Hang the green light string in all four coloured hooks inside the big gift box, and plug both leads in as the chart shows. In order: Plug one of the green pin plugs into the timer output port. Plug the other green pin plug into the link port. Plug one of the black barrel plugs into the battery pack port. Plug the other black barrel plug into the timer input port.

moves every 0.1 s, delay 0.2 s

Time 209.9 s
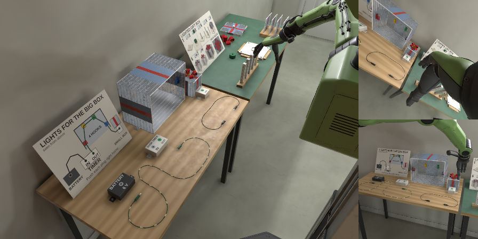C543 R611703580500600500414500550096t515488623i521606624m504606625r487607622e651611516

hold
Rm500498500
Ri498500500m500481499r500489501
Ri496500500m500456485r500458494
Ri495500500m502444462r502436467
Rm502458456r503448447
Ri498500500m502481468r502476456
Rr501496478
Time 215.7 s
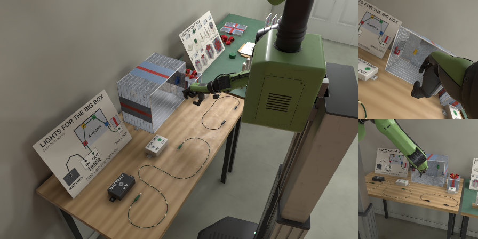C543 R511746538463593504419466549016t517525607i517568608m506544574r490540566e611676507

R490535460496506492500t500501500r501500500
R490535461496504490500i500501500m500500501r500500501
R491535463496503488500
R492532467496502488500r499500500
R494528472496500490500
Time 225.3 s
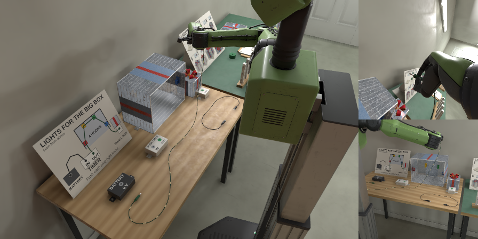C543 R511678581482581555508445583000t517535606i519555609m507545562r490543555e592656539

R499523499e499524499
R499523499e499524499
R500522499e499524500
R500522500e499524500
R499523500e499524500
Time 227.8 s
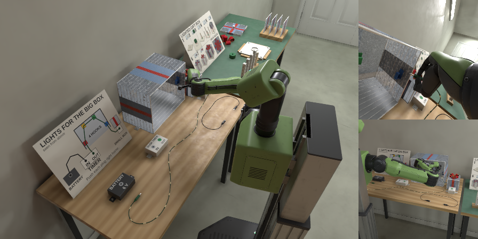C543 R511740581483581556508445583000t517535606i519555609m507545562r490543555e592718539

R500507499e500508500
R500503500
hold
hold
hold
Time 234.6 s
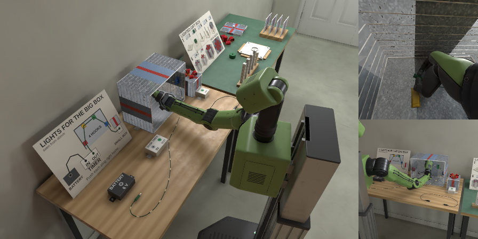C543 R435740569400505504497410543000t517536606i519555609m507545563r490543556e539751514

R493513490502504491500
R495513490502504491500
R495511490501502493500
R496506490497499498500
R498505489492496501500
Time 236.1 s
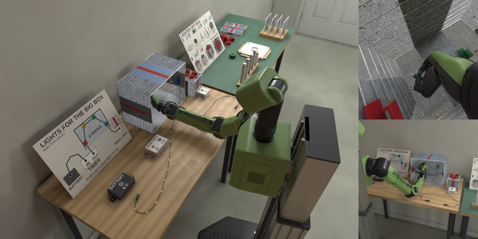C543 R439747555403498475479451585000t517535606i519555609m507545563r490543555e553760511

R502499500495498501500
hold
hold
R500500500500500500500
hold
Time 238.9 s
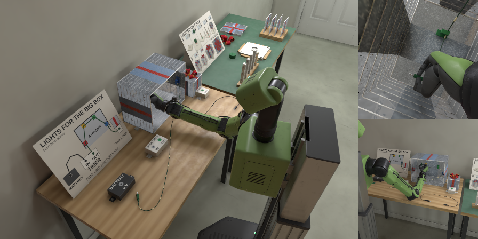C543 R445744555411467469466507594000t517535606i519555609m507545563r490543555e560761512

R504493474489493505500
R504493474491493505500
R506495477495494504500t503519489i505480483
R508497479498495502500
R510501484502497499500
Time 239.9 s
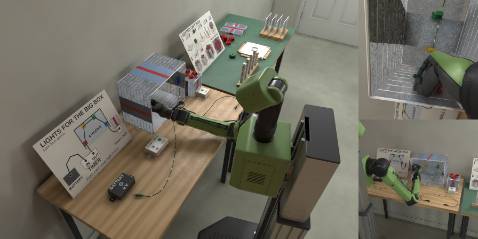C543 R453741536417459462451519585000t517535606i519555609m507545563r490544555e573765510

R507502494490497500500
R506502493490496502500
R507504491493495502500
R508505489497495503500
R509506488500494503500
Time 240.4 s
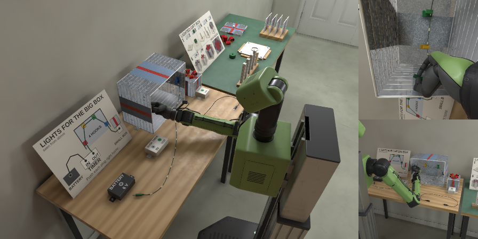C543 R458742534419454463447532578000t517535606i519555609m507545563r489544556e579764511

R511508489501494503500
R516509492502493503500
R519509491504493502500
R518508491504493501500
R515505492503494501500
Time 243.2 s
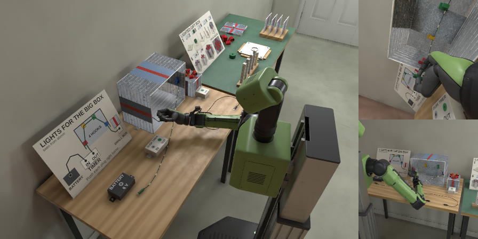C543 R475750517429479432431499572000t517535606i519555609m507545563r490543555e596755517

R510500484526497501500
R509500485527497502500
R507500487527498503500
R505500488526499503500
R503500489526499504500
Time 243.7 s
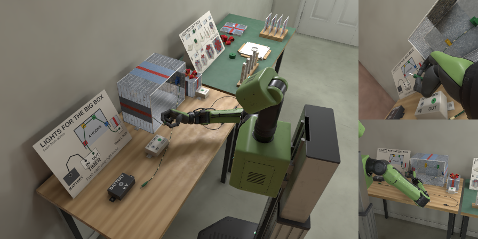C543 R480751509433513427428464560000t517535606i519555609m507545563r490543555e601747523

R502500491526500504500
R501500492526501505500
R500499493526501506500
R498500494525501506500
R497501494525502506500
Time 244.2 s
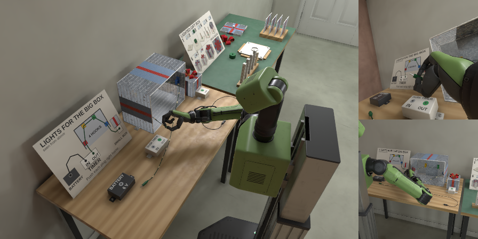C543 R481752505430540441433434535000t517535606i519555609m507545563r490543555e602742526

R497500495525504507500
R497499495525504507500
R496501496526505507500
R495502497525506507500
R495500497525507506500
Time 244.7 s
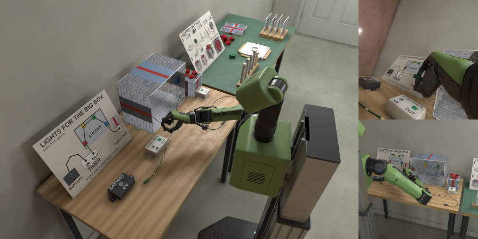C543 R479753503421553468444417503000t517535606i519555609m507545563r490543555e602744525

R495501497525508506500
R496501498525509505500
R496501499524510504500
R496501499523511503500
R496501499522511502500
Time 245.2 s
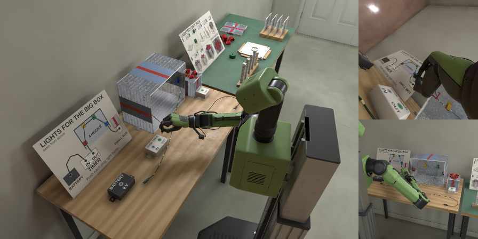C543 R476754504414551505450418473000t517535606i519555609m507545563r490543555e602753517

R496501500522511501500
R496501500522511499500
R497502501521511497500e492522470
R497503501521511496500
R497502500521510495500
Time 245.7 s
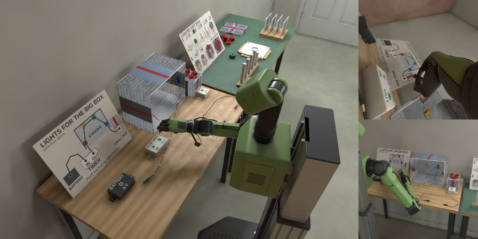C543 R474754506419541542442433454000t517535606i519555609m507545563r490543555e598766503

R497504500520510492500
R497505502520509490500
R497507502520507489500
R498508501520505487500
R498508500520504485500
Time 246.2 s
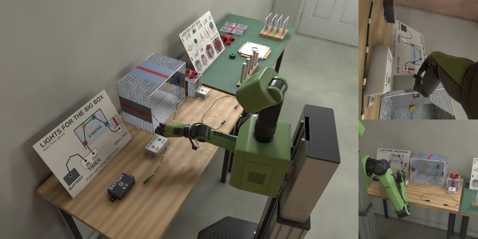C543 R473756507434531568426462445000t517535606i519555609m507545563r490543555e591775486

R498508500518502486500
R498508500514501488500
R499506501509500492500
R500503500506500495500
R500502500503500497500
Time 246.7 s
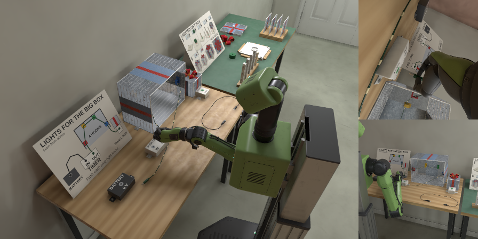C543 R472760508443523579419496442000t517535606i519555609m507545563r490543555e584778477

hold
hold
hold
hold
R500504500502499501500
R499509500503499501500
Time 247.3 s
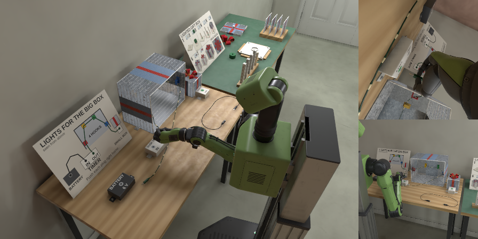C543 R472761508443523579419500442000t517535606i519555609m507545563r490543555e583778476

R500512500503499501500
R500513500502499501500
R500511500
R500509499
R501507499
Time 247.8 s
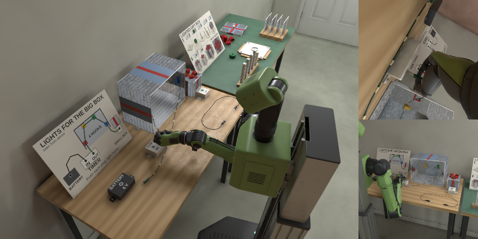C543 R472766508441518579420501440000t517535606i519555609m507545563r490543555e587778475

R501506500500500500500
R500504500
hold
hold
hold
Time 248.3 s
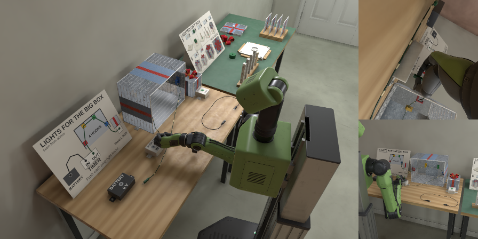C543 R472769508441518579420501440000t517535606i519555609m507545563r490543555e588778474

R500502501498501499500
R500503501496501497500
R500505500496502497500
R500507500496501497500
R501509501
R501510501
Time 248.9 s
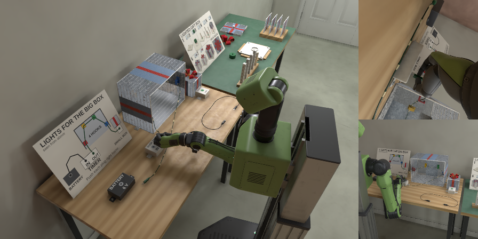C543 R472770508443524579419500441000t517535607i519555609m507545563r490543555e586779474

R501513501
R502514501
R502514502
R501510502
hold
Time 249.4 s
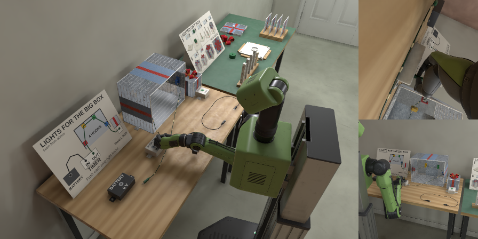C543 R472772508443524578419499441000t516536606i519555609m507545563r490543555e587778474

Rt505520488i505481486
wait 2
R500504501500500499500
R500498501500500500500t504515491i504484490
R500497501t501505497i501494497
Rt499499500i500501500
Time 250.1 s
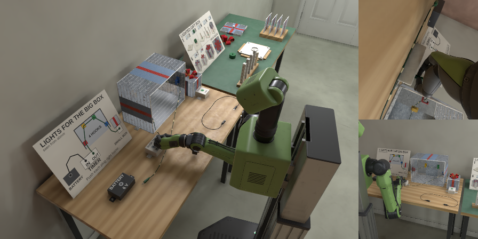C543 R472772508443525578419499441000t516536606i518555609m507545563r490543555e587779474

R500498500t499498500i500502500
Rt499496500i500503500
Rt499495500i499504500
Rt500491500i498512499m500499505r500498504
Rt501494500i499509499m500498507r500497506
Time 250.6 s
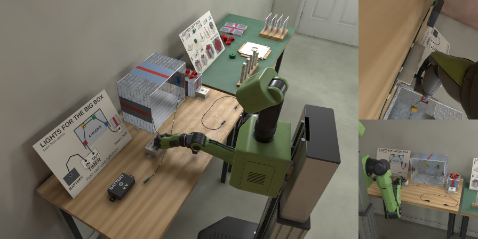C543 R472771508443525578419499441004t515533606i518558609m507545563r490543555e587778474

Rt502497500m500498507r500498507
Rm500500506r500499506
R501500499m500500504r500500505
R504498494m500500503
R508496488499500500500
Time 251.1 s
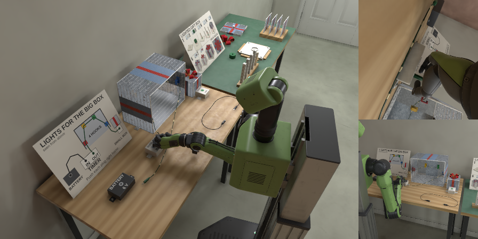C543 R472771508443524578419499441014t517527606i517568608m507544572r490541564e587778474

R512492484499500501500
R514489482499500502500
R512488483
R509490487500500501500
R505493493500500501500
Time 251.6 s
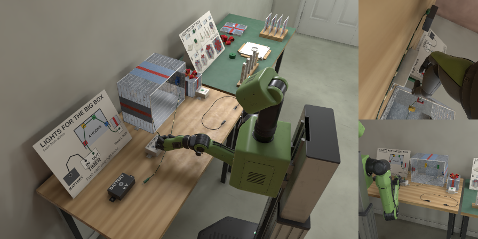C543 R478767501442525578419497441014t517527606i517568608m507543574r490541566e591779464

Ri500499499
hold
R500500500
R500500499
hold
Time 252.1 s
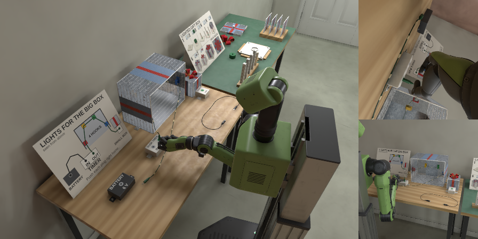C543 R479765498442524578419496441013t517527606i517567607m507543574r490541566e592779461

R500500500
R500495500e500495501
R500487500e500487500
R500479500e500481500
R500475500e498479501
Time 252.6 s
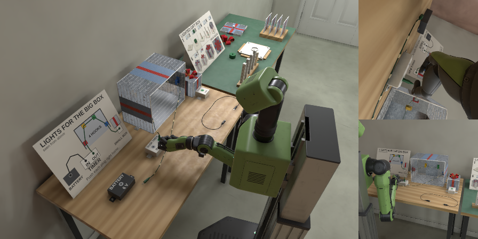C543 R480763498442524578419496441013t517527606i517567607m507543574r490541566e592776461

R500475500e498479500
R500477500e499479500
R500478500e500479499
R500482500e502478499
R500490500e503482498
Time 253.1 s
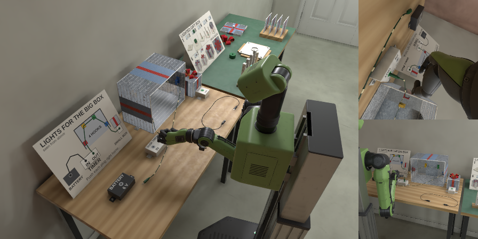C543 R480750498442524578419496441013t517527606i517567607m507543574r490541566e591765461

hold
hold
hold
hold
hold
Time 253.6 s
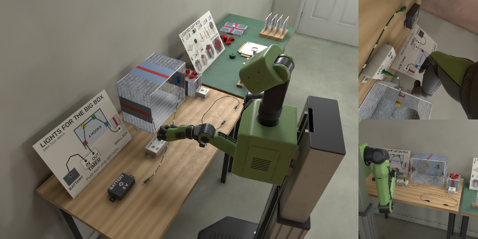C543 R480747498442524578419496441013t517527606i517567607m507543574r490541566e592760461

B495500505
B483500517
R501499499 B468499532
B455498545
R503498498 B447498551
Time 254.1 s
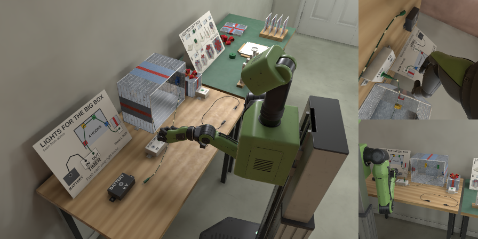C543 R481747492438525575422496437013t517527606i517567607m507543574r490541566e596760460

R501499499 B446498552
B452498548
B463499537
R498501501 B478499521
hold
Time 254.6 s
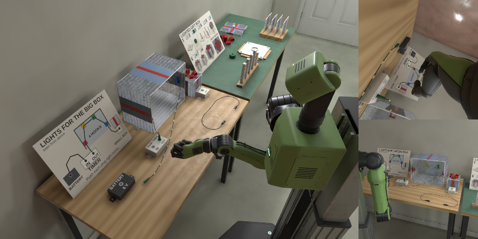C543 R496746468426524563434496425013t517527606i517567607m507543574r490541566e613761456

hold
R498501501
hold
hold
hold
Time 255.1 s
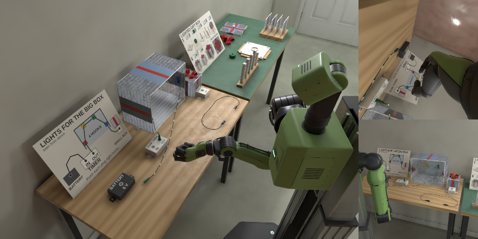C543 R497747467425524562435496424013t517527606i517567607m507543574r490541566e615760457

hold
R498500499496501500500i500501500
R496499499492502500500
R493499498487503499500
R489499498483504498500t500499500
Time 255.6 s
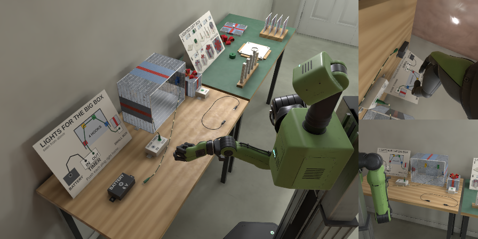C543 R496747466426528561434492425013t517527606i517568607m507543574r490541566e614761457

R486500498480505498500
R485500497477505498500
R486500497476506497500
R485501497476507497500
R485502497476507497500
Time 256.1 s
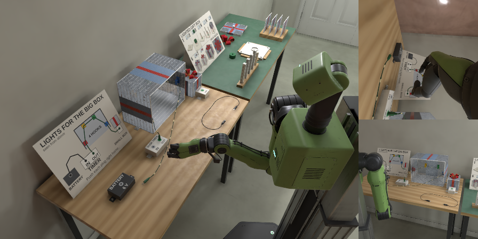C543 R489748465433553552428468439014t517526606i517568607m507543574r490541566e603762457

R485502497476507496500
R485502498476508496500
R485503498476509496500
R485505498477509495500
R485506498478509494500
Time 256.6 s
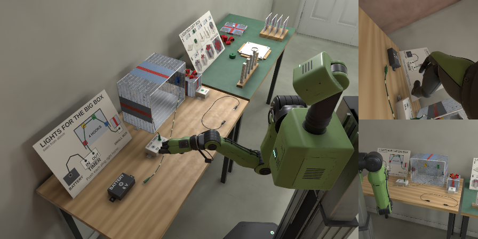C543 R482750463443576532418452468014t517526606i517568607m507543574r490541566e590762459

R486508498478510494500
R486509498478511494500
R486512498478511493500
R486515498479512492500
R487519499480512492500
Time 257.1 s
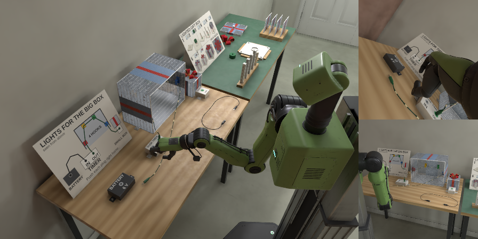C543 R474755461457590507410457505014t517526606i517568607m507543574r490541566e580760459

R488522499481513491500
R489525499482513490500
R489527499483513489500
R491526499485512490500
R493523499488511492500
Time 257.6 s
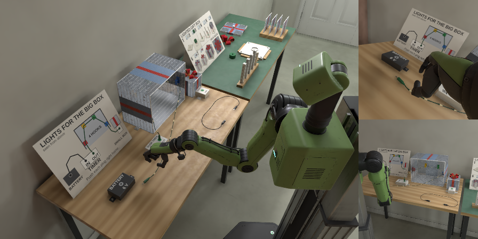C543 R468768459472594482410481538014t517526606i517568607m507543574r490541566e571758459

R496517500492508494500
R498511500495505496500
R499505500498502498500
R499502500
R499500500500500500500
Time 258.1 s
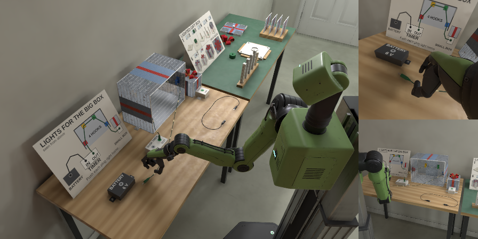C543 R466776458479594472414496551014t517526606i517568607m507543574r490541566e568757459

hold
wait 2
R497503496500499500500
R493506492499498500500
R491509488499498500500
R490511487499497500500
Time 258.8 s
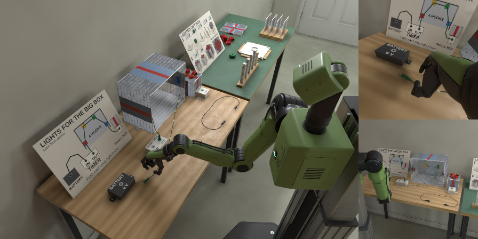C543 R465777456479593471413496550014t517526606i517568607m507543574r490541566e567756457

R492512488499498499500
R494512490499499499500
R496511493499499500500
R497508495
R499505497
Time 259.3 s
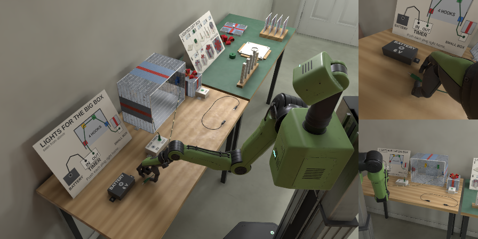C543 R461784451481593468412498547014t517526606i517568607m507543574r490541566e564755454

hold
hold
Rt500504500i500496500
hold
Ri500496501
Rt500503500i500495500
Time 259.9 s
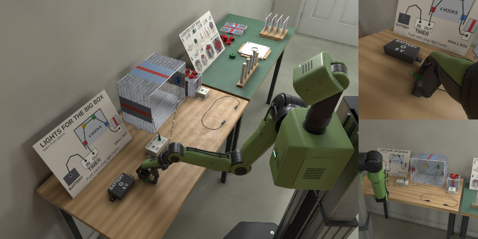C543 R461785450481593468412498547012t517528606i517566607m507543574r490541566e564755453

Ri501495500
Rt500502501i501495500
Rt500502501i501495500
Rt500503501i501495500
Rt499503500i500495500
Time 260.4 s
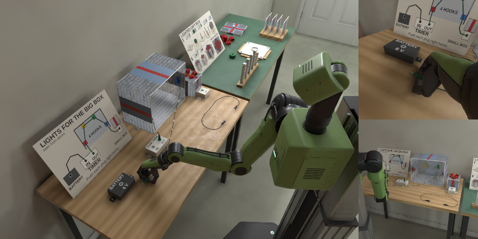C543 R461785450481593468412498547005t518532606i518559608m507543574r490541566e564755453

Rt500500499i500499499
Rt500502498i500498498m500500499r500500499
Rt500505497i501496496m500500497r500500497
R500500500i501495497
R500496501t500503499i501496498m500500497r500500497
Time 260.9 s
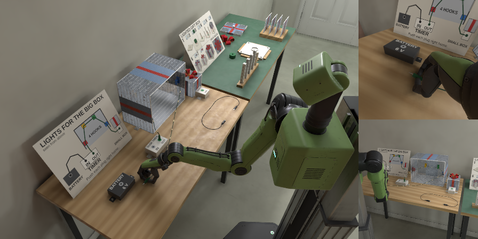C543 R461785450481593468412498547002t518533606i519556608m507543573r490541565e564755453

R501492502t500501500i500497499m500500497r500500497
R502490503m500500497
R502489504m500500497r500501497
R503487505501501500500m500501498
R504484506
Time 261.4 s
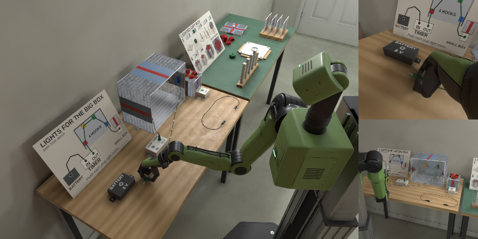C543 R461782451481593469412498547000t518534606i519556607m507543568r490541561e564755454

R505484507501501500500
R505484507501501500500
R503490505
hold
hold
